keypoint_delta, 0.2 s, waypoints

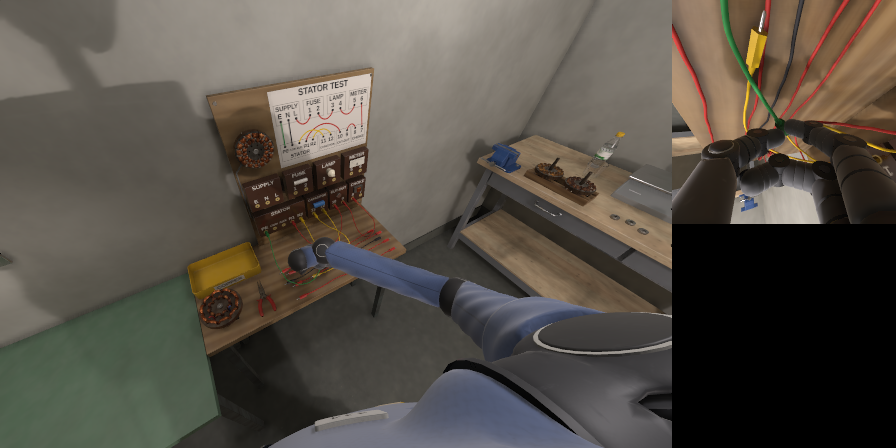R -43 865 658, 31 71 63, -69 -28 66, 0, tips 0 -10 173, 15 9 173, -15 -25 120. Base. Head -20 45. Camera 931, 0 72 70, 100 0 0

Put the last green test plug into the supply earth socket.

R467427482459501518454500511t500519489i500480490m500500500 B500500500 E503500
